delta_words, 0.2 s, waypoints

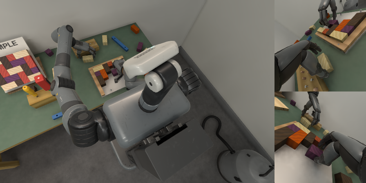R -54 853 532, -12 97 21, -47 -24 85, 41, tips 16 18 124, 26 75 125, 6 75 125, -13 41 63. L -273 852 632, 3 100 1, -97 4 -23, 80, tips 17 2 124, 28 -95 125, 6 -95 125, -13 -40 67. Base. Camera 905, 9 91 40, 99 -10 0

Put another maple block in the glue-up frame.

R left 8 up 4 away 11 tipaway 6 tipleft 4 close 1t500500500i500500500m500500500r500499504 L down 20 tipaway 0 close 11t500494500i500503500m500503500r500500500 B500500500
